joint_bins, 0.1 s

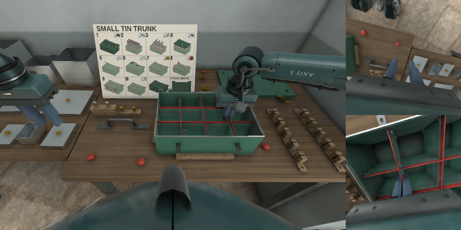R joints 91 43 -101 101 -91 80 -122, 463 -187 878, 1 0 -100, 0 100 0, 1. L joints -28 116 31 124 110 -78 45, 354 307 990, 0 0 -100, 0 100 0, 30. Torso joints 359. Base. Head 0 48. Camera 108 0 1285, 67 0 -74, 0 -100 0

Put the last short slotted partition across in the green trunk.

128 128 128 128 128 128 128 0 128 128 128 128 128 128 128 70 128 128 128 128 128 128
